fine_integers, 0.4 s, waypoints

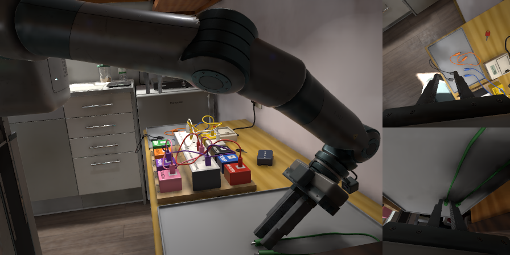R 549 -375 22, -72 -2 -70, 2 -100 0, 22. L 398 491 213, -1 0 -100, 94 -35 -1, 46. Base. Camera 334 -862 400, 16 95 -26, 98 -18 -6
54881,-37500,2239,28865,336,-12173,2203,39771,49096,21277,-25803,-17841,51,4550,0,0,0

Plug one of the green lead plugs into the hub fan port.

54843,-37445,2228,28825,461,-12155,4,39755,49089,21285,-25802,-17841,47,4550,-3,-6,2
